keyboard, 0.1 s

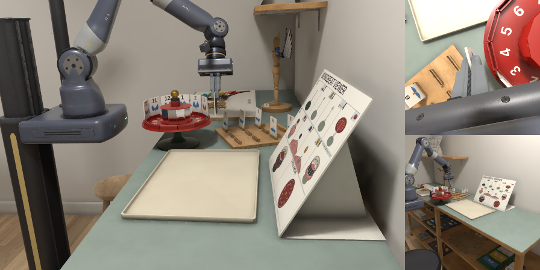R 31 229 1244, -6 91 -40, -99 1 16, 2. Base. Camera 398, -1 28 96, 100 5 0

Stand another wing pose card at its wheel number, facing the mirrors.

> a9 f2 w2 x2
